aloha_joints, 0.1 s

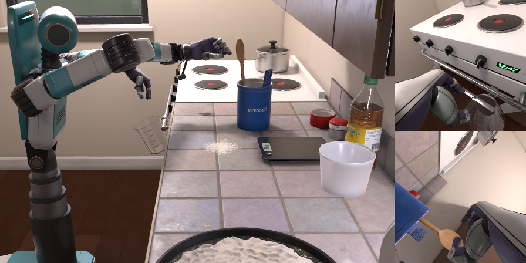R joints 127 10 -111 91 19 -77 14, 710 16 1156, 76 -64 10, 64 77 3, 17, tips 17 23 105, 17 73 105, 6 36 86, -8 31 78, -18 32 70. L joints 120 115 -104 136 69 -80 89, 353 435 870, 16 -40 -90, -50 -82 27, 34, tips 15 -23 122, 23 -72 123, 6 -72 123, -9 -32 78, -18 -32 70. Torso joints 268. Camera 619 -1641 1519, -1 93 -37, 100 1 -1
[2.092, 2.013, -1.811, 2.376, 1.200, -1.399, 1.557, 0.37, 0.015, -0.023, 0.122, 0.023, -0.072, 0.123, 0.006, -0.072, 0.123, -0.009, -0.032, 0.078, -0.018, -0.032, 0.070, 2.209, 0.175, -1.936, 1.586, 0.325, -1.345, 0.250, 0.18, 0.017, 0.023, 0.105, 0.017, 0.073, 0.105, 0.006, 0.036, 0.086, -0.008, 0.031, 0.078, -0.018, 0.032, 0.070, 0.268]

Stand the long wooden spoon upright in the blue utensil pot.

[2.093, 2.011, -1.808, 2.377, 1.202, -1.402, 1.559, 0.37, 0.015, -0.023, 0.122, 0.023, -0.072, 0.123, 0.006, -0.073, 0.123, -0.009, -0.031, 0.077, -0.018, -0.033, 0.070, 2.245, 0.148, -1.897, 1.601, 0.378, -1.388, 0.217, 0.18, 0.017, 0.023, 0.105, 0.017, 0.073, 0.105, 0.006, 0.036, 0.087, -0.008, 0.031, 0.077, -0.018, 0.032, 0.071, 0.268]
